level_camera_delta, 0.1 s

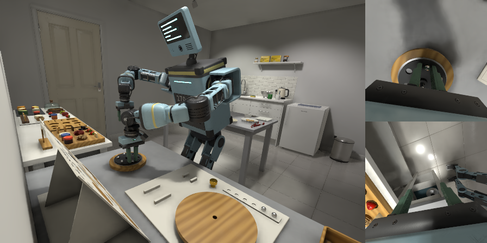R -385 299 1173, 0 100 0, 78 0 63, 70. L -225 397 770, 1 100 0, -73 1 -68, 23. Base. Camera 1237, 1 25 97, 100 -5 0

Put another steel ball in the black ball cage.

R500500500 L500501499500500500507 B500500500
